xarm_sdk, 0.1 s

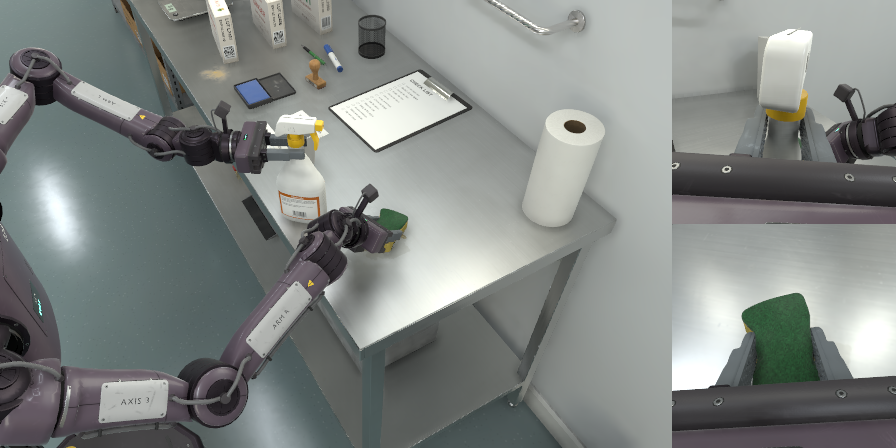R 788 -35 24, 75 24 -61, 31 -95 0, 50. L 668 107 196, 84 -54 1, -54 -84 0, 29. Camera 322 -734 957, 30 60 -74, 88 -48 -3
right.set_servo_cartesian([787.7, -35.3, 23.9, -180.0, -52.4, 17.9])
right.set_gripper_position(383)
left.set_servo_cartesian([667.8, 106.8, 195.7, 31.5, -89.6, 115.6])
left.set_gripper_position(226)

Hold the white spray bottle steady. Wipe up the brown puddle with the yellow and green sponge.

right.set_servo_cartesian([801.8, -56.4, 20.8, -180.1, -52.2, 17.9])
right.set_gripper_position(366)
left.set_servo_cartesian([667.8, 107.1, 195.5, 5.3, -89.7, 141.8])
left.set_gripper_position(3)
